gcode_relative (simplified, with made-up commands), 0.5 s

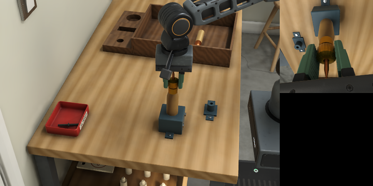R 447 180 169, 0 0 -100, 100 3 0, 29. Base. Camera 417 1068 835, 11 -77 -62, -99 -12 -2

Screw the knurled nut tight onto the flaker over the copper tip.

G91 G1 X0.0 Y-0.7 Z-0.3 A-0.4 B-0.5 C-47.8 S43.6
